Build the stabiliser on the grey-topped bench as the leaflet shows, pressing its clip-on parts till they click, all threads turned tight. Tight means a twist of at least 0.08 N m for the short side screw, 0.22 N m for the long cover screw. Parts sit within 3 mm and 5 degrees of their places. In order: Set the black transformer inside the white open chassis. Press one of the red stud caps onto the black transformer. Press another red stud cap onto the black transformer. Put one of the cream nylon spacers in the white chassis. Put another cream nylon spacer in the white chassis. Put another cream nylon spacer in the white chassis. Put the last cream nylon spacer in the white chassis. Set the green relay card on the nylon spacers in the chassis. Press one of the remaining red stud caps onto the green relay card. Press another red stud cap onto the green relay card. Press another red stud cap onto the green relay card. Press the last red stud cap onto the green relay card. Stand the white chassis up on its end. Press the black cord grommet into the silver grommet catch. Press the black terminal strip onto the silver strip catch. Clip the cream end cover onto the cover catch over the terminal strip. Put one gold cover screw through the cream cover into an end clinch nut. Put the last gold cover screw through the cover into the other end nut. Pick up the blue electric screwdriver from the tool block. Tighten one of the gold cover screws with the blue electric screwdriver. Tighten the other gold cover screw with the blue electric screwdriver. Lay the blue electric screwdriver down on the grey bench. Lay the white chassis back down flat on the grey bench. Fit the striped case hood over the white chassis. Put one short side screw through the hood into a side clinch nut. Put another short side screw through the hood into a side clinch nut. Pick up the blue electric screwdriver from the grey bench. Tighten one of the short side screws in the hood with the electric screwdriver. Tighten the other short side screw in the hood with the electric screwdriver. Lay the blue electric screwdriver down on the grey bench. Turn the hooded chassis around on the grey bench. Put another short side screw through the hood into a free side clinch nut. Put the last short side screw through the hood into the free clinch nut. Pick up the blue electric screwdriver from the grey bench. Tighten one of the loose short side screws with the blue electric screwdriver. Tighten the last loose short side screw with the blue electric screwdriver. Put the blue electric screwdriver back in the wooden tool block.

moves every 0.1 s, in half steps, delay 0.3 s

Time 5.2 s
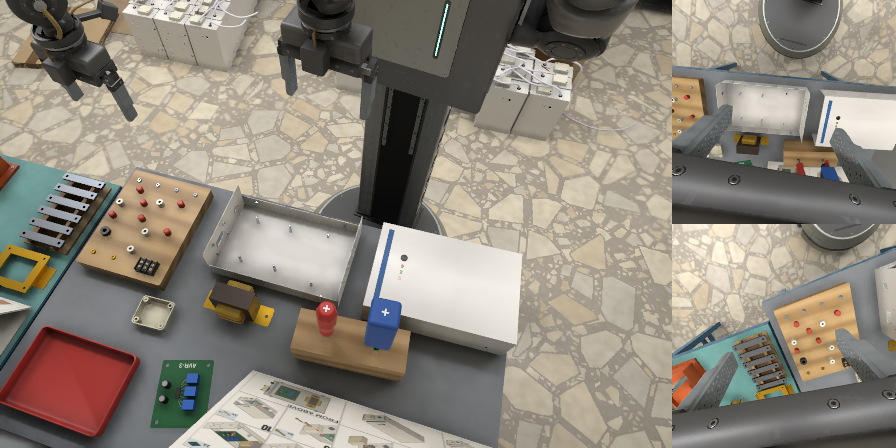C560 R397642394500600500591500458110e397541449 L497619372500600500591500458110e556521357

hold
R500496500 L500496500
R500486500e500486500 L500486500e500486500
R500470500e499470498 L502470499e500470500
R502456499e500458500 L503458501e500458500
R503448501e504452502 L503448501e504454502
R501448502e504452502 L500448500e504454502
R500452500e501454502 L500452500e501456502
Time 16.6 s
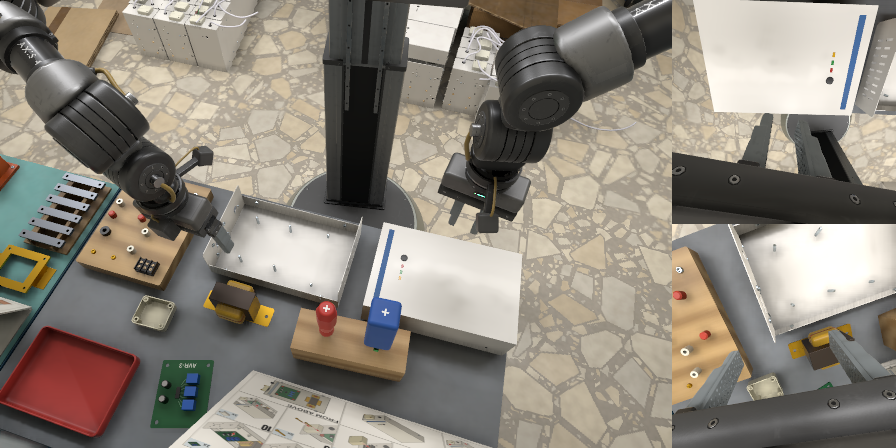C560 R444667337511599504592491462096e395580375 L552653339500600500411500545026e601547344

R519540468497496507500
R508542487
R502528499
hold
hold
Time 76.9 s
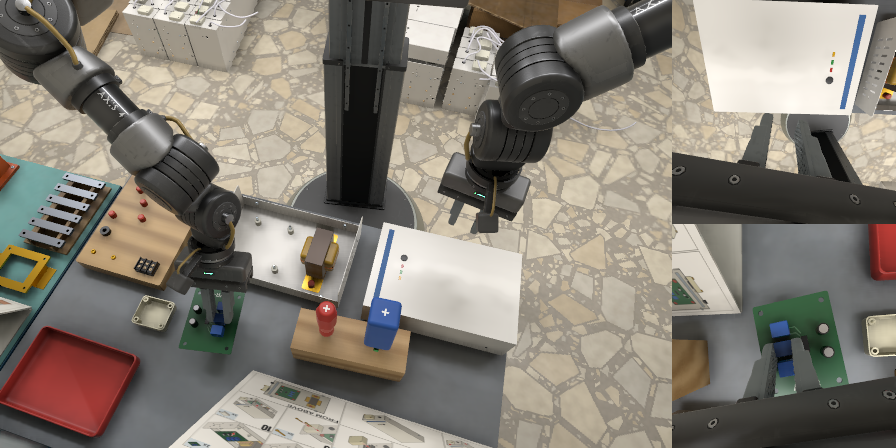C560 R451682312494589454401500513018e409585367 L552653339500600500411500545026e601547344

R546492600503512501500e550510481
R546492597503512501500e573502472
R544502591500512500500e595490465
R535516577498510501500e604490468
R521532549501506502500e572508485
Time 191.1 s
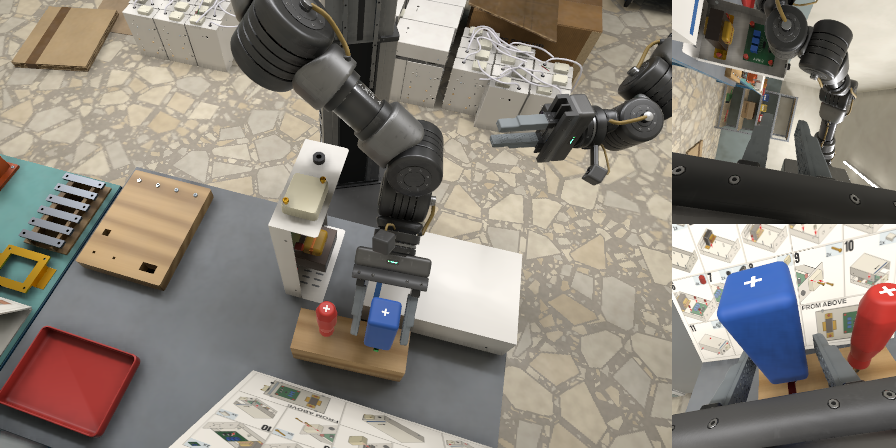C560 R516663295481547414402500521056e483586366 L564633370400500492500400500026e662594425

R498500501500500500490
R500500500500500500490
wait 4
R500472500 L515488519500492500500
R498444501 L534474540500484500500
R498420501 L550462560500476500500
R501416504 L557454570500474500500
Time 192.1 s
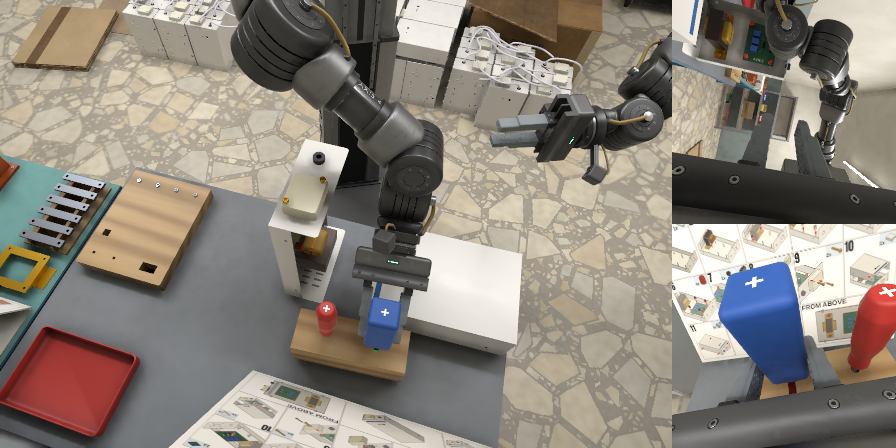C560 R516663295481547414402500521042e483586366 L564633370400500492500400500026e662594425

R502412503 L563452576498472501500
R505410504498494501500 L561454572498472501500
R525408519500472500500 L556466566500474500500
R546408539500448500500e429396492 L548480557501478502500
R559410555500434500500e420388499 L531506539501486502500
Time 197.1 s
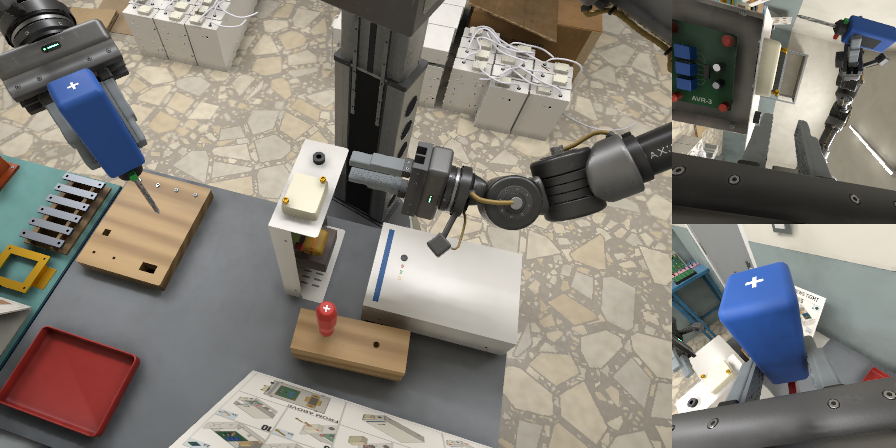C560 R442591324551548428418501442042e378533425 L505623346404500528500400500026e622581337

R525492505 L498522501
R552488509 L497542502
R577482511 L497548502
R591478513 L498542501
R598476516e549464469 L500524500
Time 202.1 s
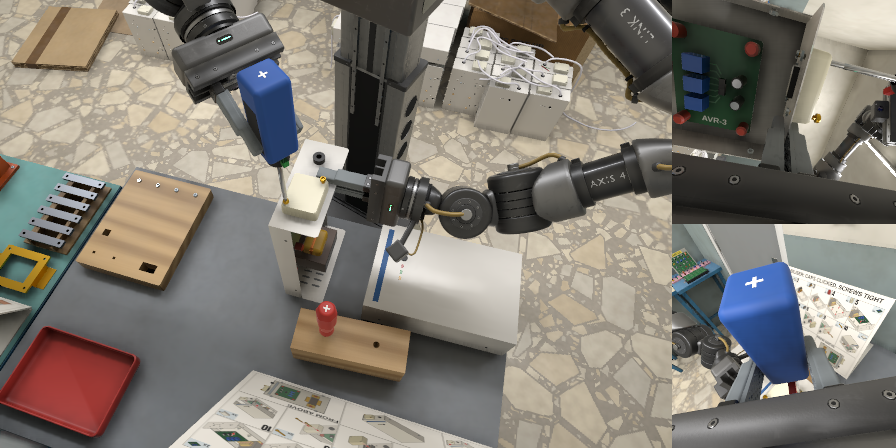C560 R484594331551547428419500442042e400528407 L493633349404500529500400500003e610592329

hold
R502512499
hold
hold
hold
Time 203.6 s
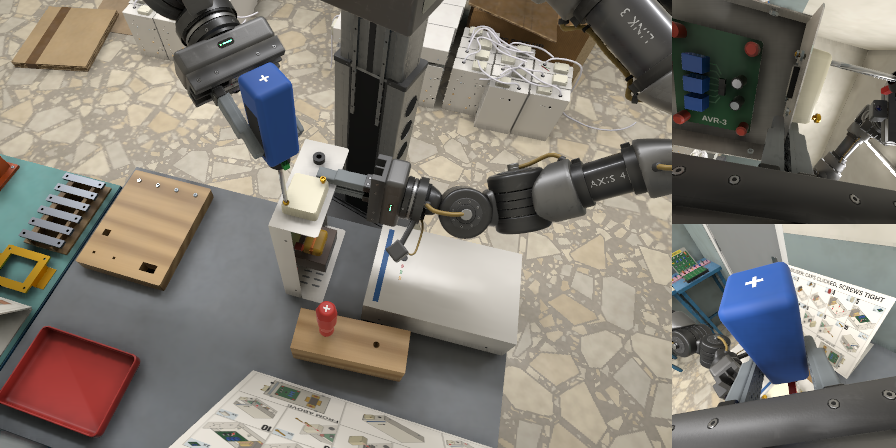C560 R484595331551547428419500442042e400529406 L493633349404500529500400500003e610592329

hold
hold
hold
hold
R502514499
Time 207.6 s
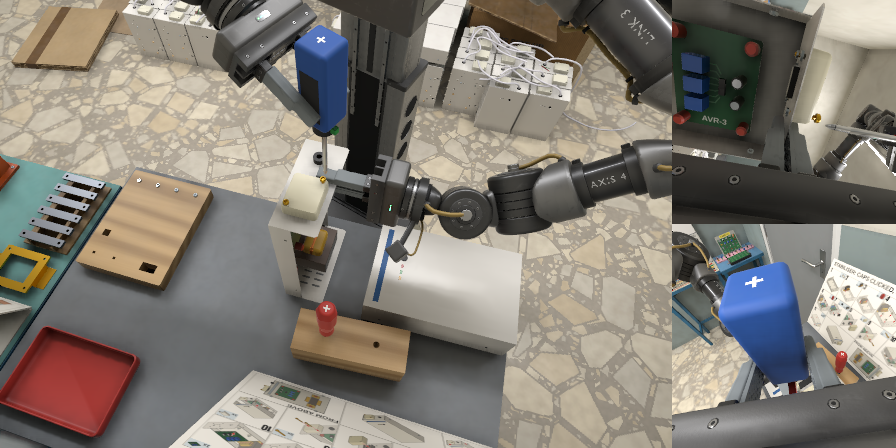C560 R498591341568548444436501423042e402528406 L493633349404500529500400500003e610592329

R496508501
R499508503
R501510502
R500510500
hold
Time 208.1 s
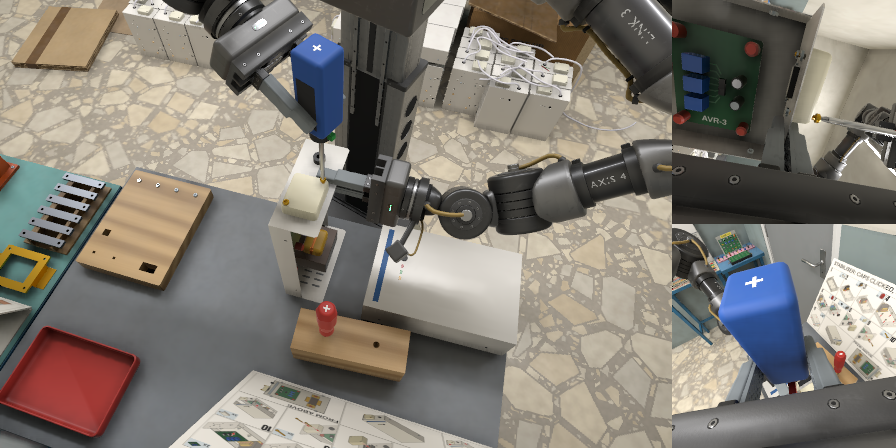C560 R497593340568547444437500423042e401530405 L493633349404500529500400500003e610591329

R500510500
hold
hold
R500510500
hold
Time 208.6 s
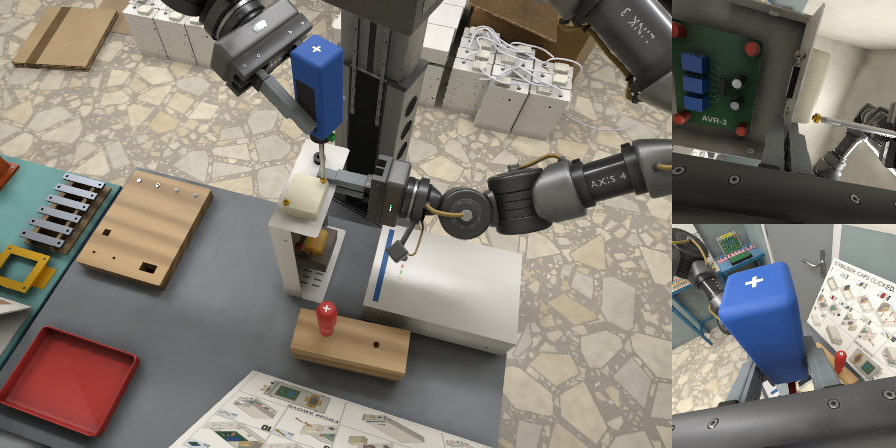C560 R497594340569546444437500423042e400530405 L493633349404500529500400500003e610591329

R500510500
hold
R500510500
hold
R500510500
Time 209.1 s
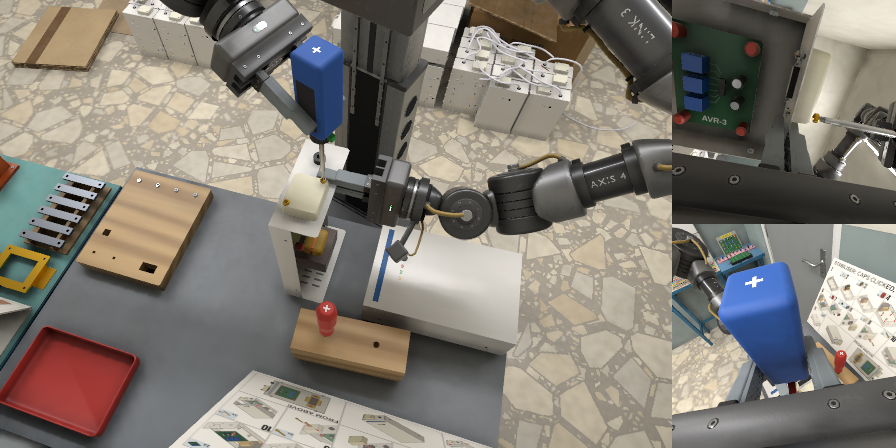C560 R497594340569546444437500423042e400531405 L493633349404500529500400500003e610591329

hold
R500510500
hold
R500510500
hold
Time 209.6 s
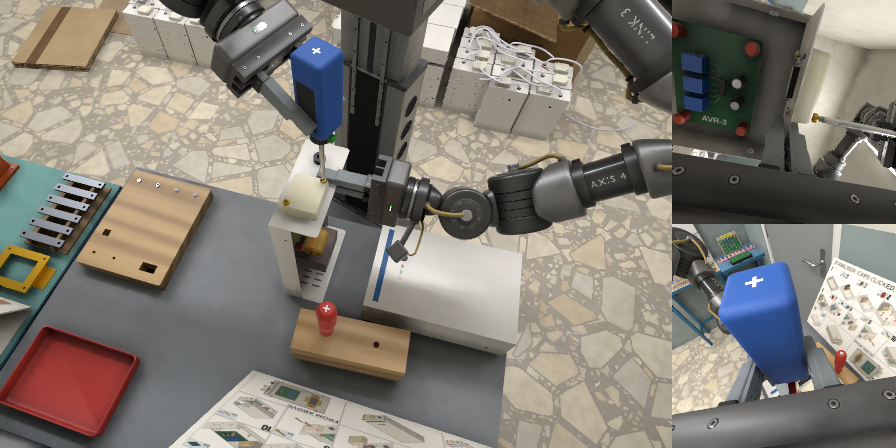C560 R497594340569546444437500423042e400531405 L493633349404500529500400500003e610591329

hold
R502510499
hold
R500510500
R500510500
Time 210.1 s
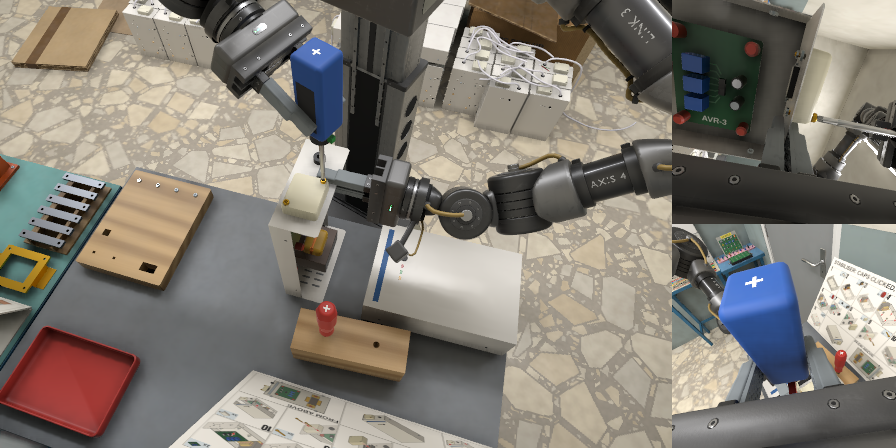C560 R497594340569546444437500423042e400531405 L493633349404500529500400500003e610591329

hold
hold
R500510500
hold
hold
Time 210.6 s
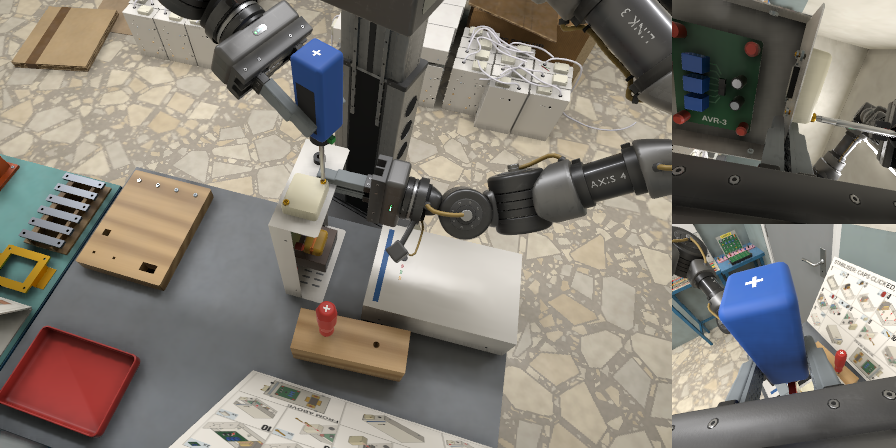C560 R497595340569546444437500423042e400531405 L493633349404500529500400500003e610591329

R500510500
hold
hold
hold
R499512498
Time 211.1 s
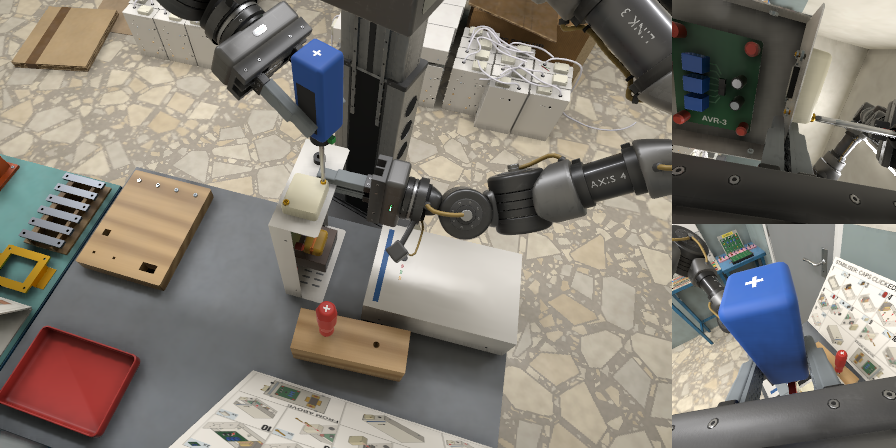C560 R497595341569546445437500422042e400532405 L493633349404500529500400500003e610591329

hold
hold
hold
R501506497
R501500497
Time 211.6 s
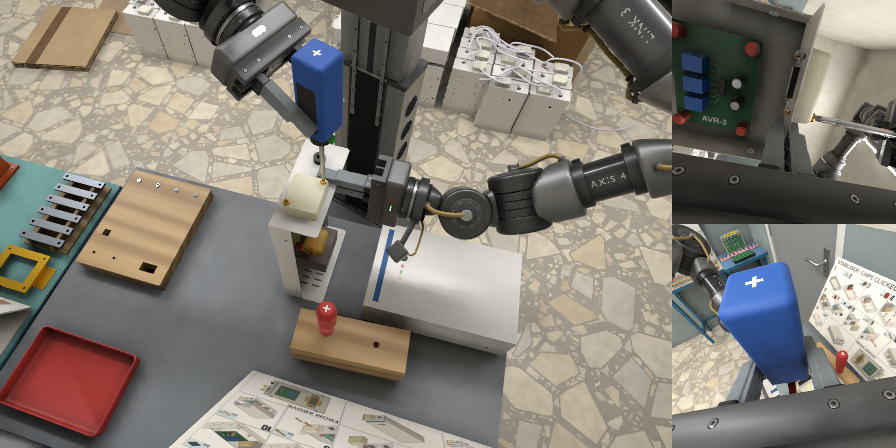C560 R497595341570546445438500421042e400532405 L493633349404500529500400500003e610591329

R500496500
R500494500500504500500
R498492501500500500500
R498492501499496498500
R499490503497492499500
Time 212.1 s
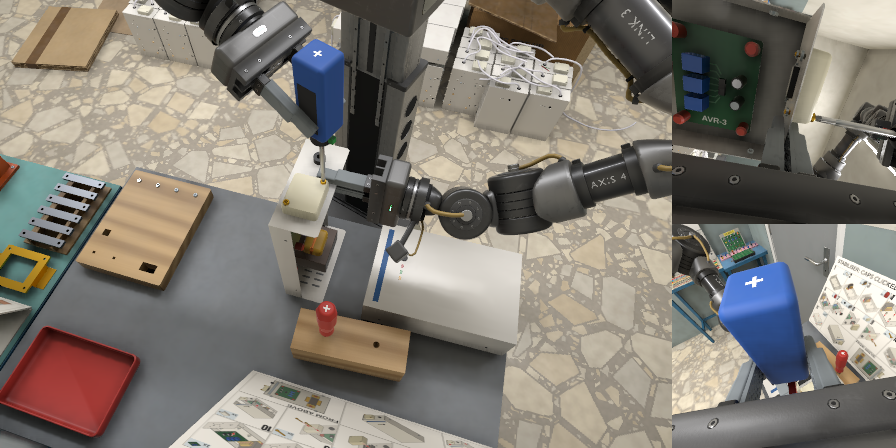C560 R497595340570547446438500421042e400532405 L493633349404500529500400500003e610592329

R501490504498490501500
R502490503497490499500
R501496504499488498500
R499494503500490500500
R499492503500492500500
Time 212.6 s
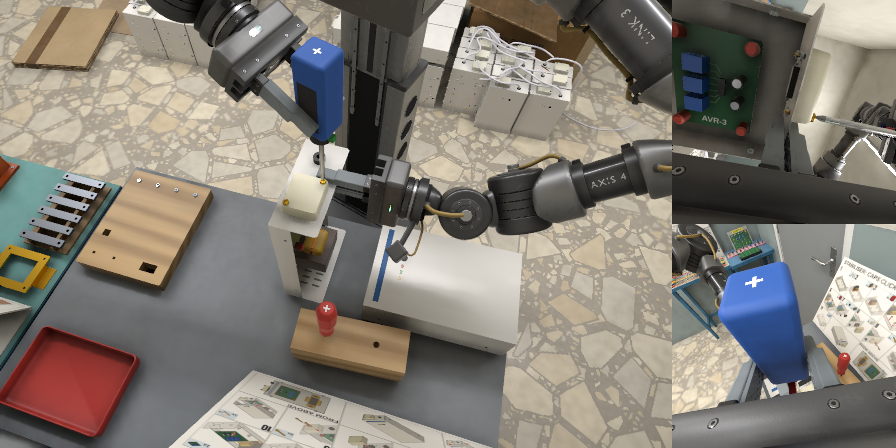C560 R497594340573547450443500418042e399532405 L493633349404500530500400500003e610591329

hold
R499498503
hold
hold
R498468501502500499500e507474510
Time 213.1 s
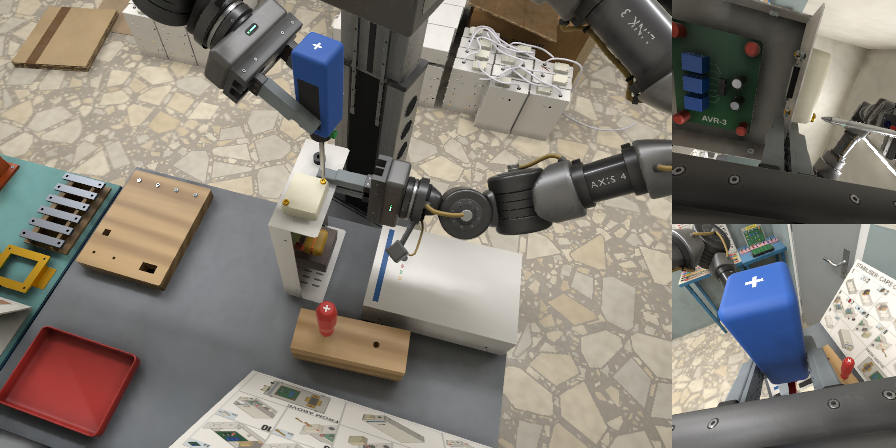C560 R497592341576547455450500414042e398533405 L493633349404500530500400500003e610591329

R497444495505504497500
R488456475519520485500
R475492452535538474500
R465520437544546465500
R462532434544548465500
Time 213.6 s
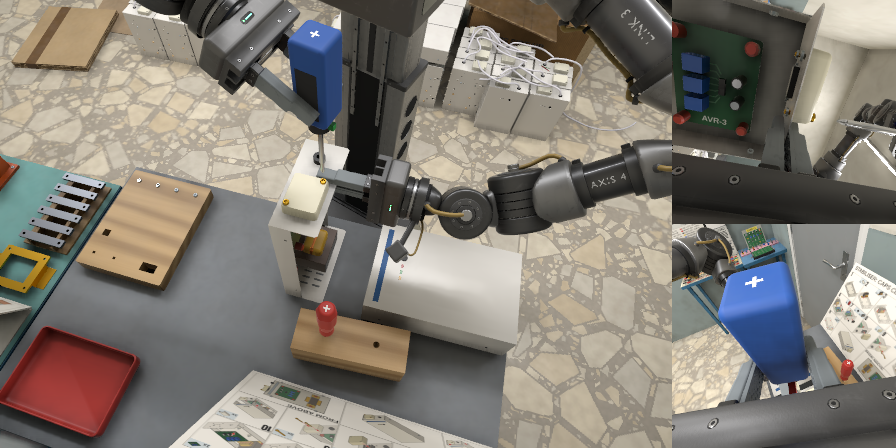C560 R497587340576547455449502414042e399529407 L493633349404500529500400500003e610592329

R463540438544548465500e498548479
R462544441544548465500
R457552444544550465500
R454556446542550466500
R451562453542550466500
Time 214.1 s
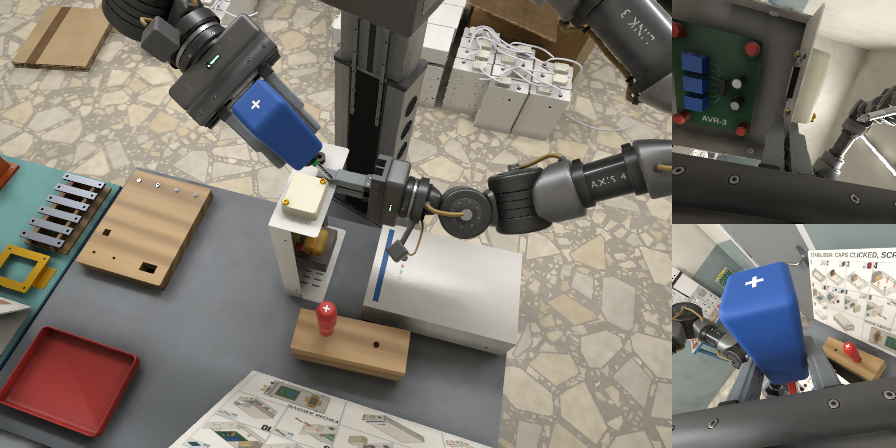C560 R489592324569545444428546448042e397539404 L493633349404500529500400500003e610591329

R450564459542550466500
R448568463542552466500e502550489
R446570467540552466500e502548492
R446570474538552467500
R445574479540554466500
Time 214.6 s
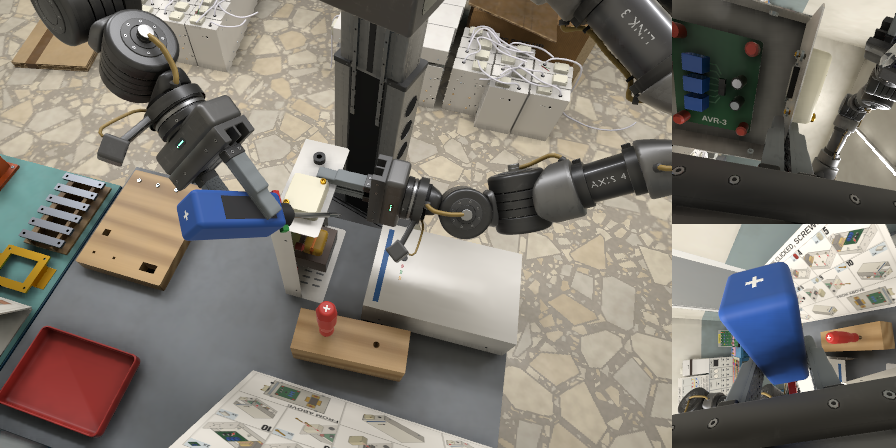C560 R477607310557551435437578507042e397553399 L493633349404500529500400500003e610592329

R444574485538554467500
R444576492537554465500
R445574496535556466500
R445572501534556468500
R447572504534556468500e509544496
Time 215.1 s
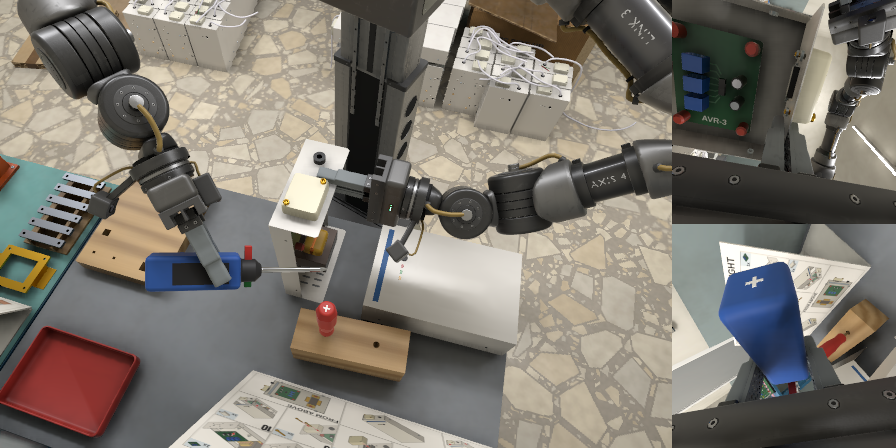C560 R463627303541561432479579558042e397568398 L493633349404500529500400500003e610592329

R448572506534558468500
R452574511532558469500
R454576514530560470500
R457576519530562473500
R460576522529562471500
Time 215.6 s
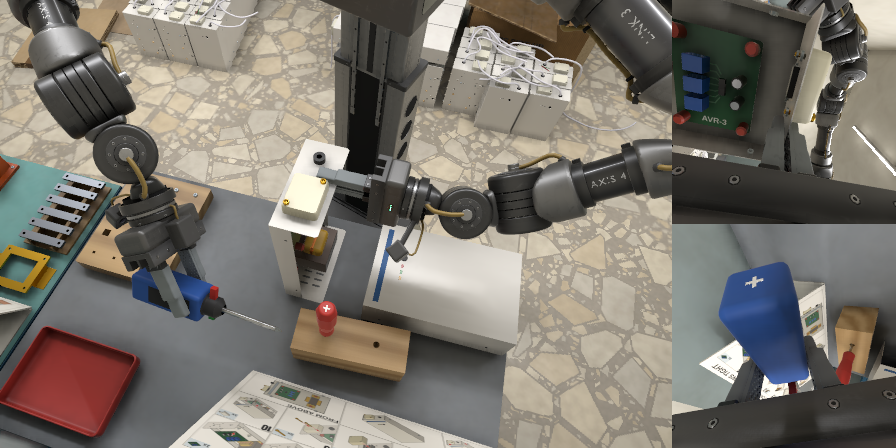C560 R449647302527572436536554576042e398581398 L493633349404500529500400500003e610591329

R462580523527562472500
R465584524525562473500
R472590523522560475500
R479590522517550479500e535546498
R487576513509530489500e534536496
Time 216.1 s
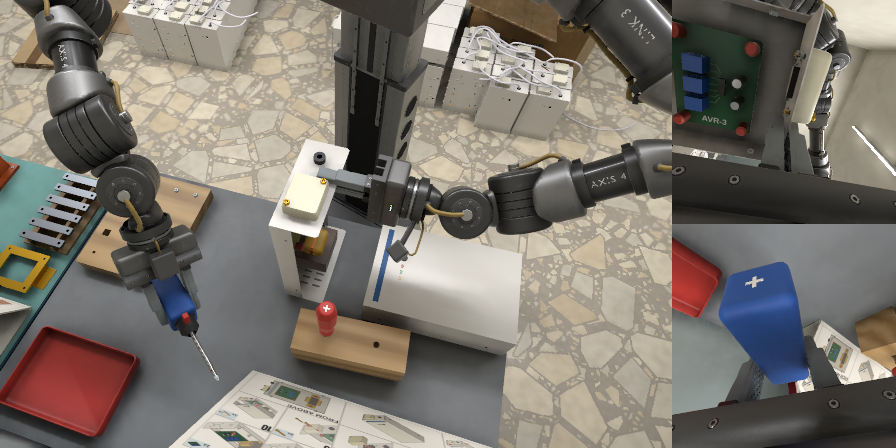C560 R437669306515583446584518552042e403596399 L493633349404500529500400500003e610591329

R495554503
R499528503
R499508503500500500500
hold
hold
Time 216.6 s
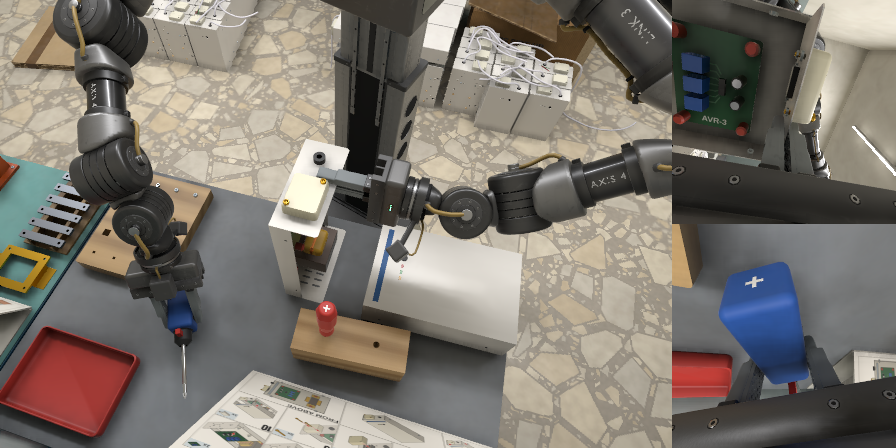C560 R433690310509588453598500520042e411607399 L493633349404500529500400500003e610591329

R500496500
hold
R501500502
R499510503
R501516504
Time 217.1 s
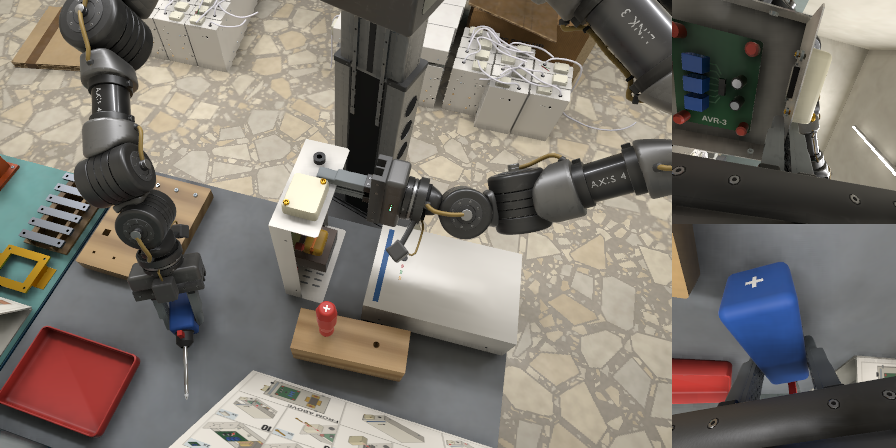C560 R432691310509588453598500520042e412608399 L493633349404500529500400500003e610591329

R501518504503500501500
R499512503
R501504502
hold
hold
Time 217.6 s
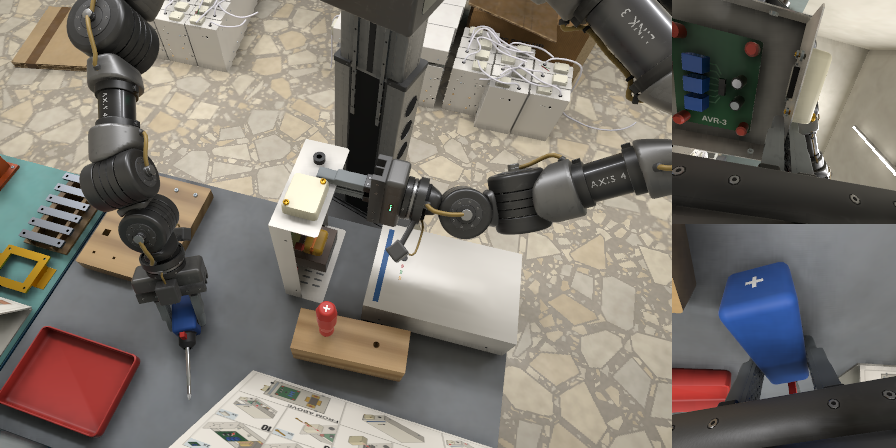C560 R432695311509589454598500520042e414609399 L493633349404500529500400500003e610591329

R500500500500500500520
R501498497
hold
R500498500
hold
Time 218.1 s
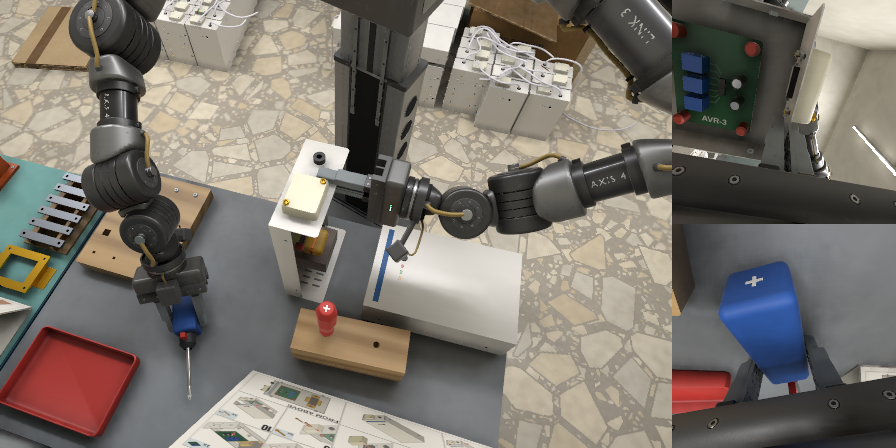C560 R432695311509588454598500520052e415610399 L493633349404500529500400500003e610591329

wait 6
R500498500
hold
hold
hold
R497476514 L492498503499500496500
R495450528 L482500505497500492500
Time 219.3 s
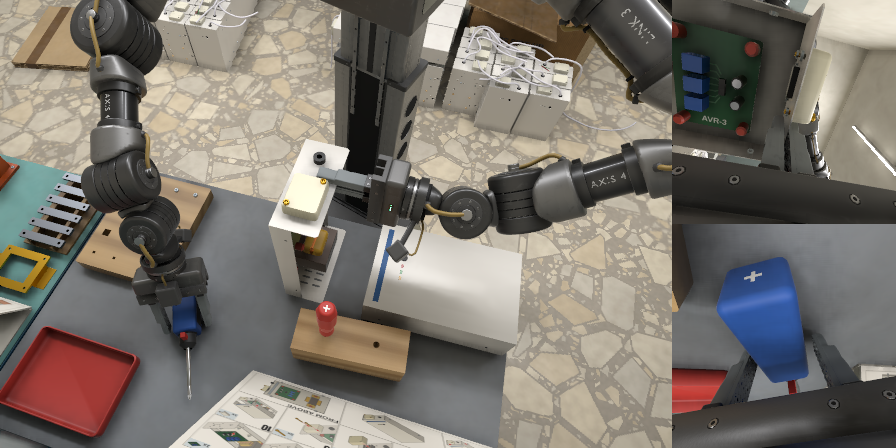C560 R433695310509588454598500520062e416609398 L493633349404500529500400500003e610591329

R490432536 L468498510495500486500
R489430541501494502540 L456498513495500482500
R479436548504472507540e432456524 L446500517493500476500e458488470
R470446556506450513540e432444524 L440502519492500474500
R462454562507434517540 L436506519491502472500
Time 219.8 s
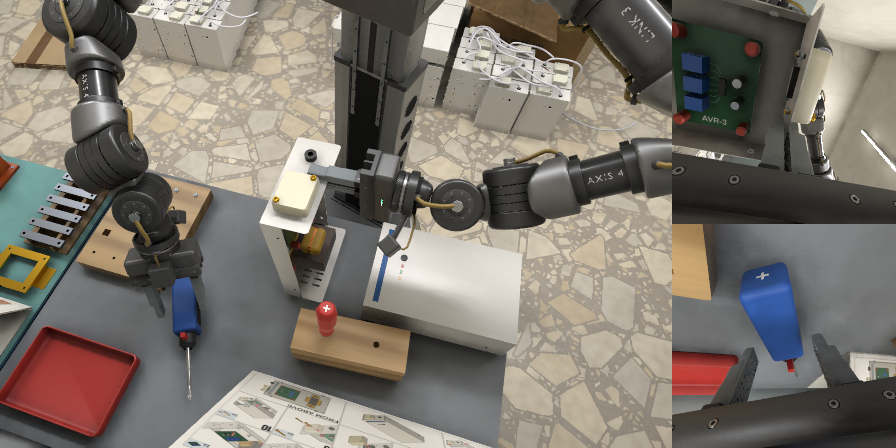C560 R432685316509588454598501520062e405607402 L488633350405508529493400502003e608591328

R459460564508428519527 L434510520491502472500
R456462564510426518500 L436514519493502471500
R458464562510426518500 L436518519493502471500
R458464562508426519500 L439522520494502473500
R458462562508428519500 L440524519492502474500e383466470
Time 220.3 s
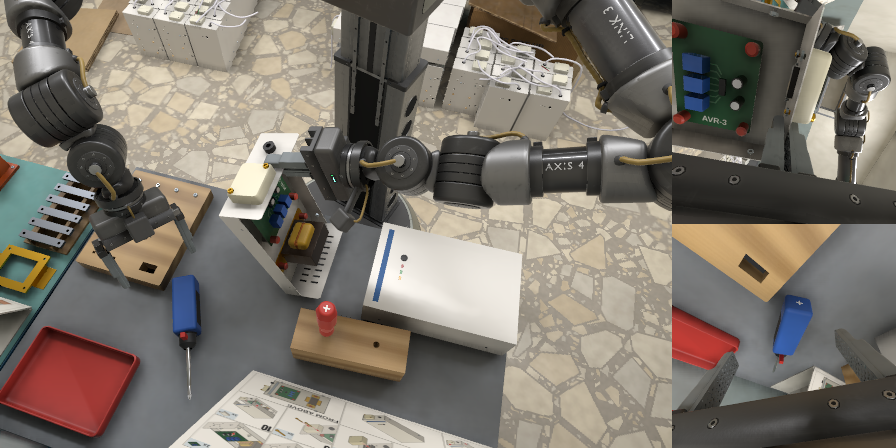C560 R423671331517592464575511565109e388594409 L472634355410534527468406510003e593588319

R457462561508428519500 L442528518494502473500e377462479
R457462561508428519500 L442532518493502471500
R455462562509428520500 L445534518493502471500
R454462560509426520500 L446538517493502471500
R454462560508428519500e487432516 L451540516494502473500
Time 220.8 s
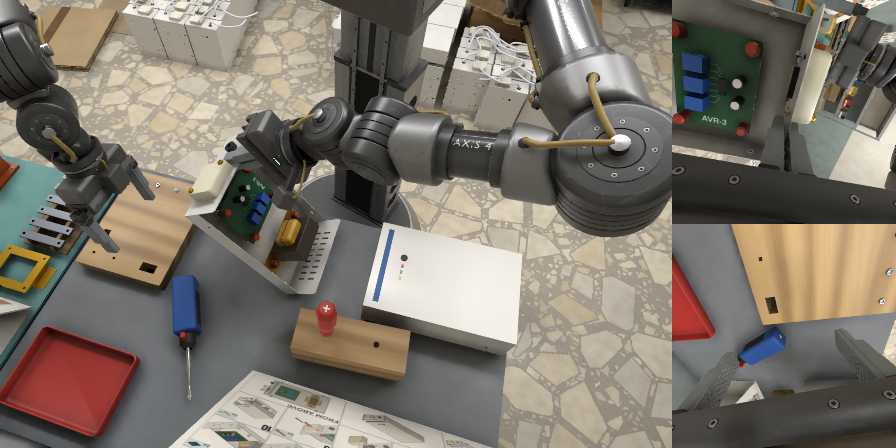C560 R411661347518597482517515597109e379579414 L455639360422558523444419517003e563580310

R454462560508428519500e490436517 L452542515494502473500
R458470555508434519500 L463538513494502477500
R462486547507440517500 L471532510495502482500
R477510530505460511500 L472532509496502483500
R491530516503480505500 L472538509497502481500
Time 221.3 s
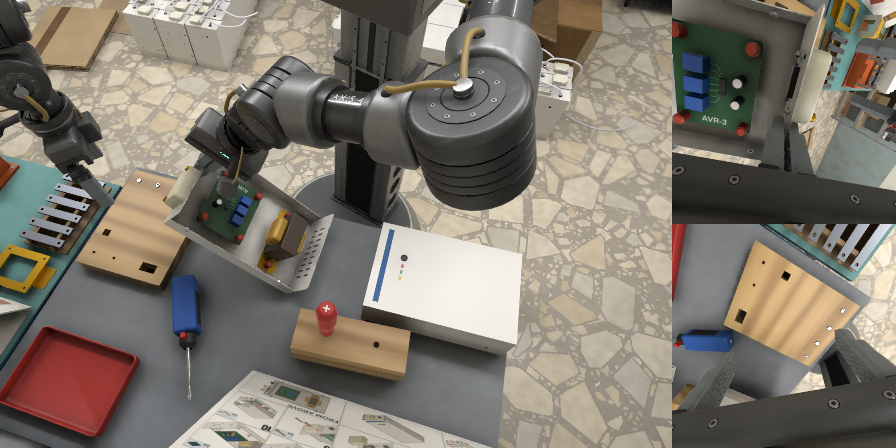C560 R398652363506600497452506587109e375563418 L441650365440578518425438522003e529571313

R496526505501494502500 L475540510495500479500
L481542508495500479500
L497542502495500479500e451502531
R504498499 L512540497497500481500e465502524
L530540491495500482500
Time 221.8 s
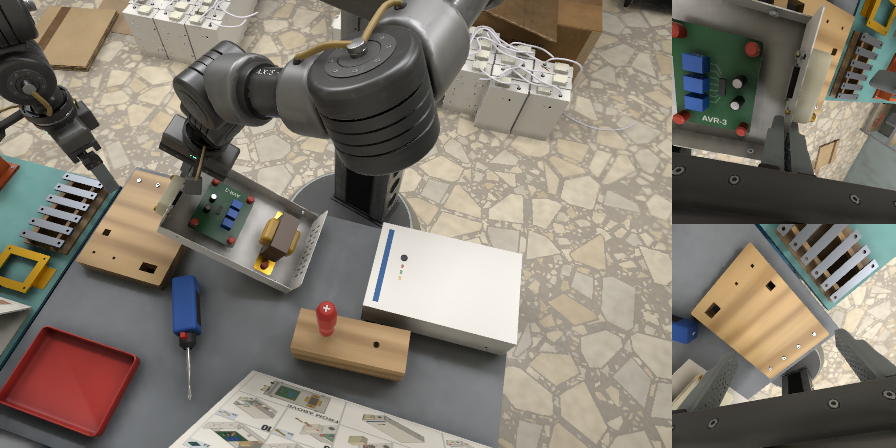C560 R393655369500600500431500572109e373561420 L433659367456589513415454526003e509570321

L538538489496500483500
L539536486496498483500
L538538489496500483500
L535538491496500483500
L534538494496498483500
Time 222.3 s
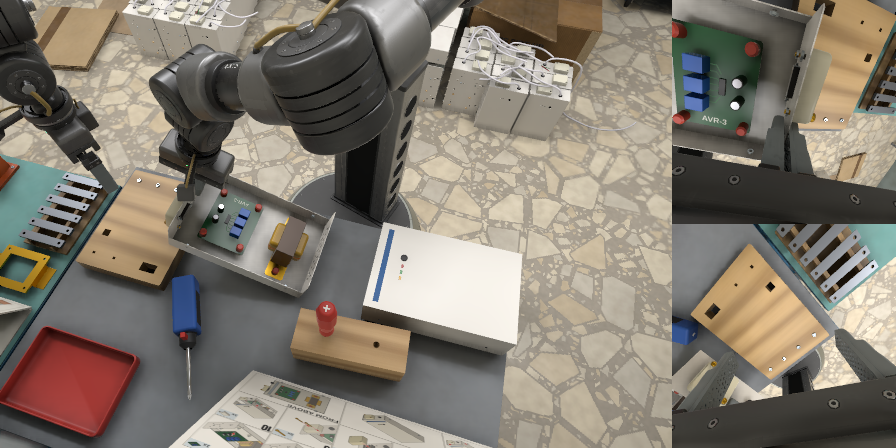C560 R393655369500600500431500573109e373561420 L435669366471595509409470528003e499570328

L532538493496498483500
L525536495497498485500
L516534499497498485500
L508532502498498487500
L504530502497498488500
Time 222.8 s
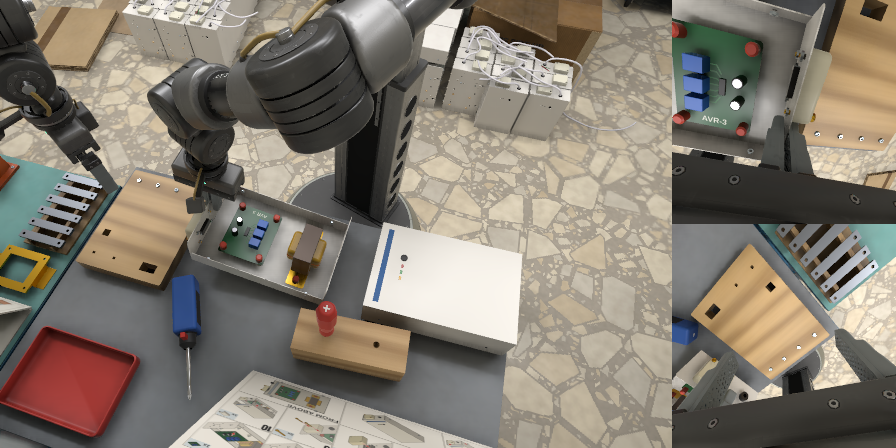C560 R393655369500600500431500573109e373561420 L442678364486599504406485529003e494574332

L503528501498498489500
L504522502499498491500e488528518
L506516501498498494500e497528509
hold
L507504500
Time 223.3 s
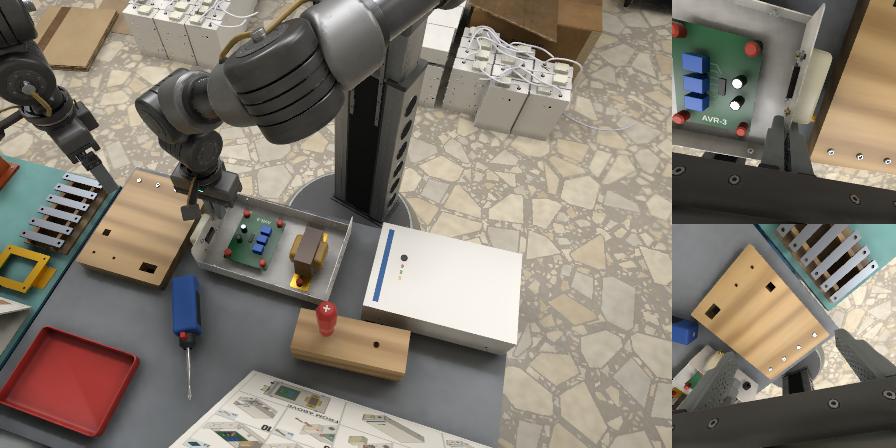C560 R393655369500600500431500573109e373561420 L442686364498600501405498530003e487580339

hold
hold
hold
hold
R504498499
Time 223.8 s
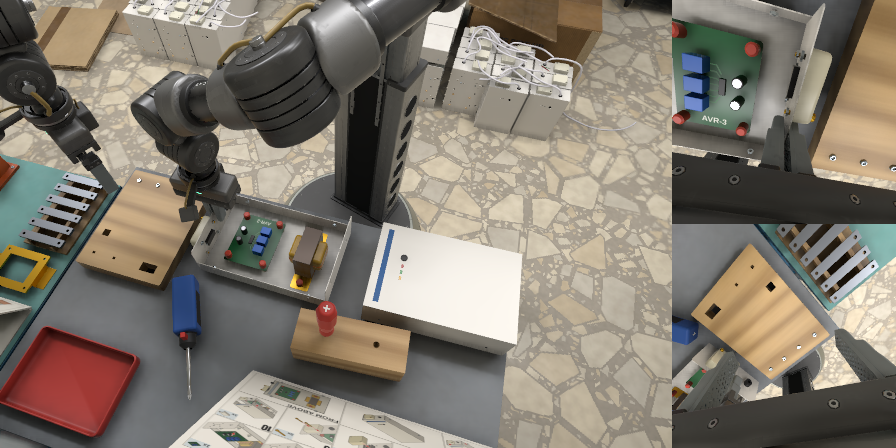C560 R393655369500600500431500573109e373561420 L441688364500600500405500530003e486583341

R506498498
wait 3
L504500502500500500523
L501500502
hold
R500500500
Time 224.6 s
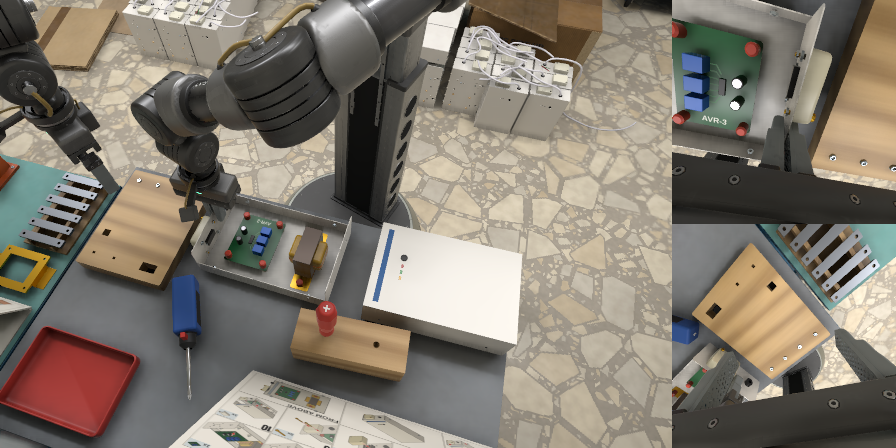C560 R394655368500600500431500573109e373561420 L441688364500600500405500530003e486583341

hold
L499500503
hold
hold
hold
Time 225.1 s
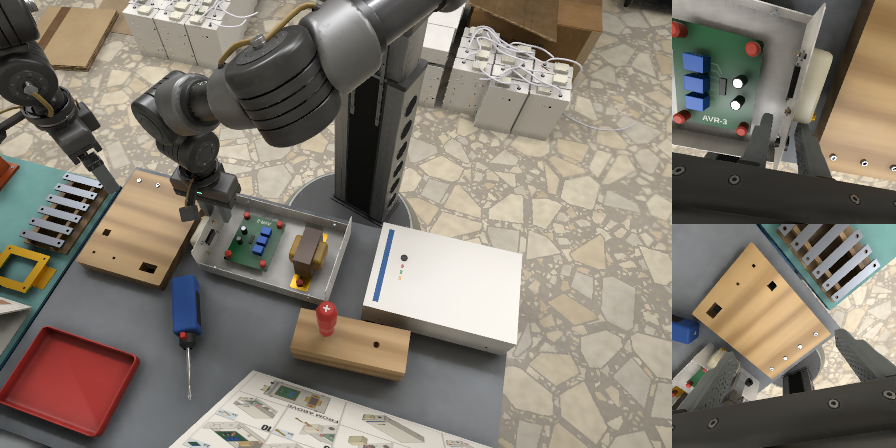C560 R394655368500600500431500573109e373561420 L441688364500600500405500530026e486583341

L500474500
L500444500500500500540
L502422496500500500540
R504500499500502500500 L512418489500496500540
R521502495500518500500 L533426463499484498540
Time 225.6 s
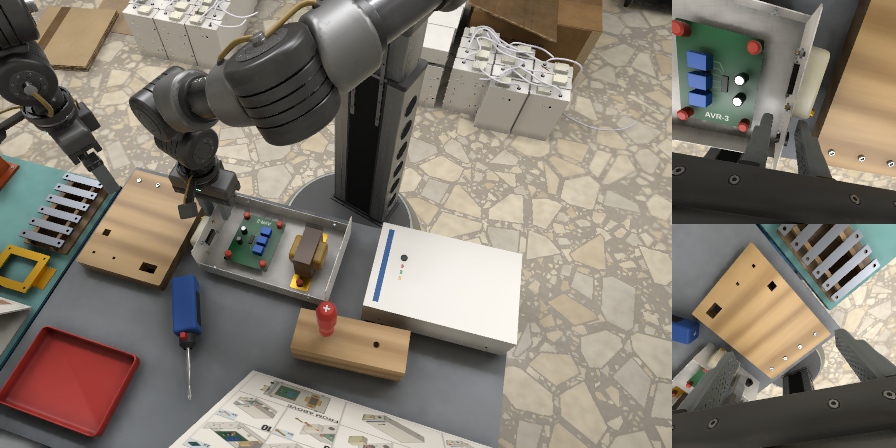C560 R394655368500600500431500573109e373561420 L441684365500600500405500530026e486582341

R542506486501534502500e518504476 L555440439499472498540
R563510479499550503500e534498458 L568450422499466498540e574458438
R577514475501562504500e541504450 L570454419499464498540e578458440
R582514476501568504500e547514449 L570452419497464499529e581460445
R579514478499568503500e551508446 L568452422497464499500e584460453
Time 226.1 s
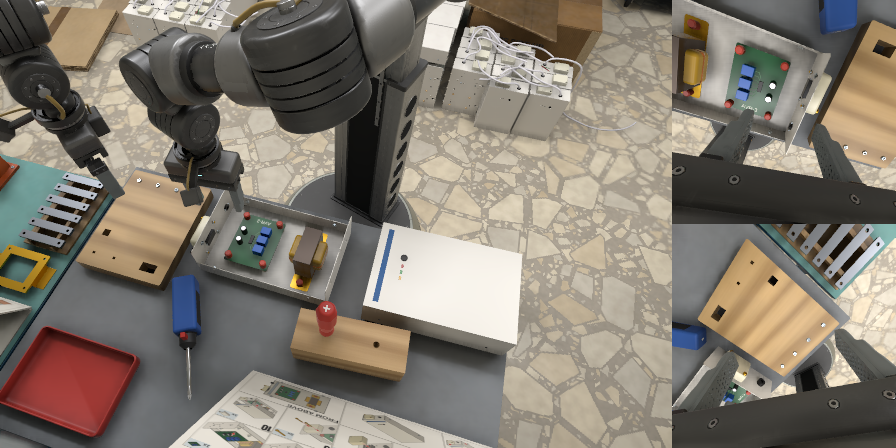C560 R399656367499600500445499583109e375562417 L449666356500600499401500516073e494568332

R579514478499568503500e553506450 L567452424497464499500
R579512478499570503500e560504450 L568452422499464498500
R581514477499570503500e564508452 L570454421499466498500
R581514474501568504500e567516452 L570454421497466499500
R581514477502568503500e571512455 L570452421496464498500e573450487
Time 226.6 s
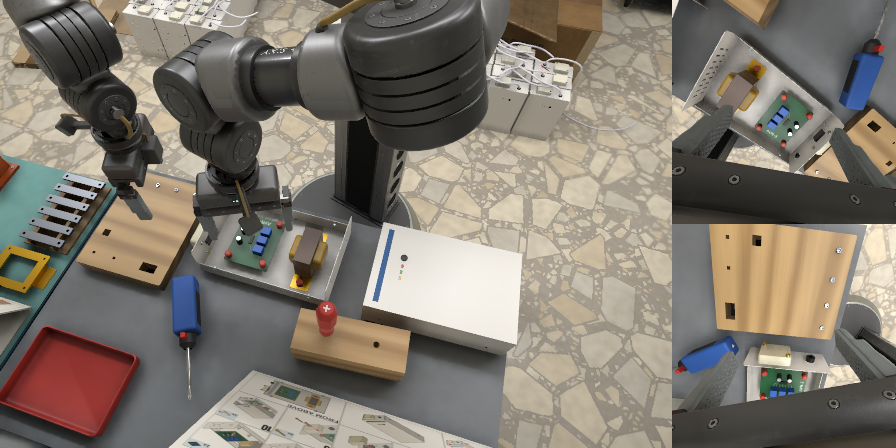C560 R420660361497600502502498600109e388564404 L468653335501600497401500483109e516558318

R579514478499566503500e570512460 L567450421496464498500e572446492
R567524481499558503500e559526470 L567452424499464498500e573460494
R553532486498546501500 L568454425499466498500
R532540490500530500500 L563464429497468499500
R514540495500514500500 L556480436497472499500
